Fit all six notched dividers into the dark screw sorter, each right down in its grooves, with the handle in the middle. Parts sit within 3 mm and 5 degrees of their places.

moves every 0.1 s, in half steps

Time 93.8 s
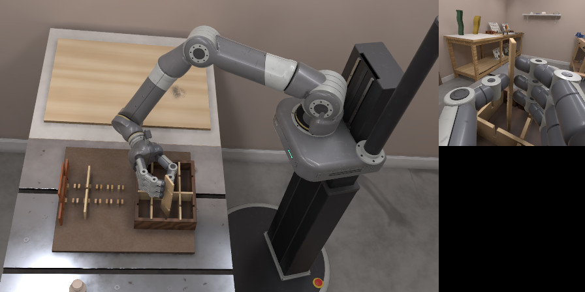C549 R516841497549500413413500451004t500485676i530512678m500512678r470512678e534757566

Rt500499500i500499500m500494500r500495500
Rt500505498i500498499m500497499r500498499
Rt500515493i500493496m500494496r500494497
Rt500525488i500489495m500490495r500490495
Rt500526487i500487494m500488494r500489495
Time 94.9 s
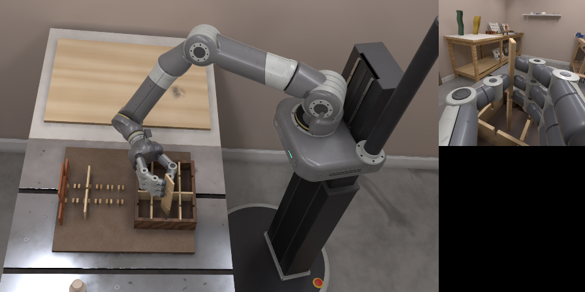C549 R516839497549500413413500451000t500487675i530510678m500510678r470510678e534756566

R500458500e506458494
R501448502503500505500
R501444506505498513500
R504452514510496524500
R507464519514496536500
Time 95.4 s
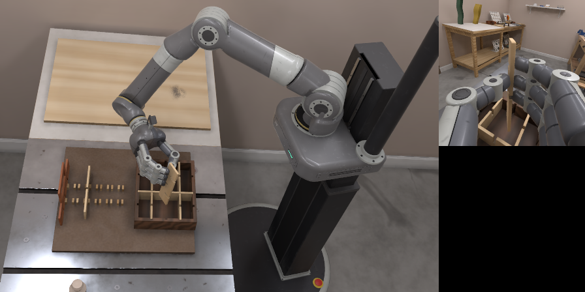C549 R516826499549512414414491449000t500487675i530510678m500510678r470510678e538739565

R508478521518494545500
R510492524520492549500
R509502527522488550500
R508506525525486550500
R511510523525484550500
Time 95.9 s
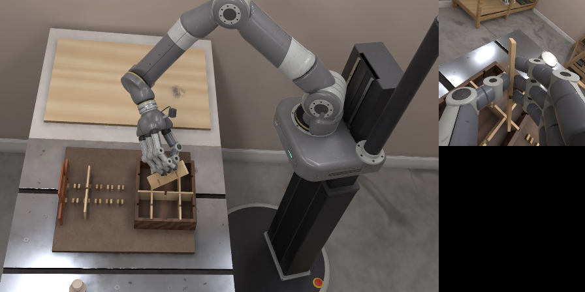C549 R519826506542551425431464437000t500487675i530510678m500510678r470510678e548715561

R511516523526480548500
R510520524526478545500
R510524522528478544500
R512526521530476543500
R513526522532474542500
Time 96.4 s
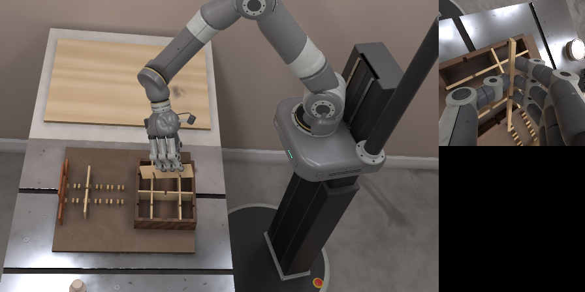C549 R522834513527582449464460416000t500487675i530510678m500510678r470510678e560699552

R511528523532472539500
R510530522533470536500e537464448
R512530521535470535500
R513530518534474531500
R511526514529478525500
